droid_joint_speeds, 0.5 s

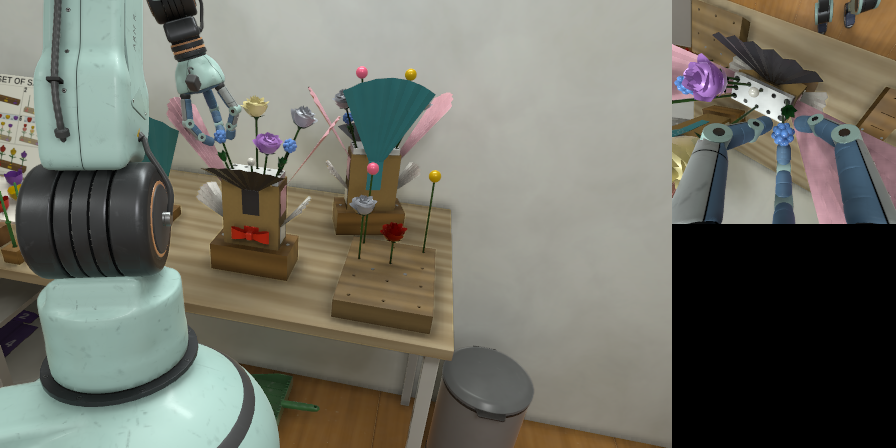R joints 12 17 98 -18 63 -54, 432 -169 249, -14 -27 -95, 61 73 -30, 30, tips 0 -23 146, 20 11 146, -20 11 146. Torso joints 273. Base. Camera -524 -73 570, 83 -31 -47, -31 -95 7

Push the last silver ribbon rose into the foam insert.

[-0.02, -0.03, -0.05, 0.01, 0.07, -0.01, 0.58, 0.000, -0.027, 0.002, 0.022, 0.014, 0.000, -0.023, 0.015, 0.002, 0.000, 0.000, 0.000, 0.000]
